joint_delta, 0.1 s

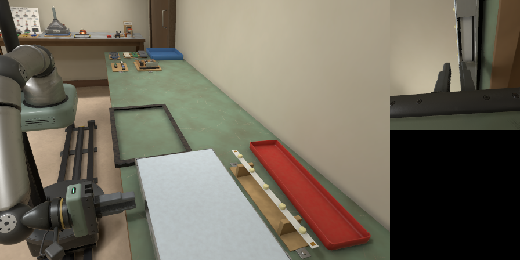R joints 91 76 9 56 84 84 -42, 301 -668 40, 100 1 0, 0 0 -100, 14. Torso joints 440. Base. Camera 280 -1102 461, 31 82 -48, 94 -33 6

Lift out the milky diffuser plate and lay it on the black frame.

R489560499370497501568500 B500500500
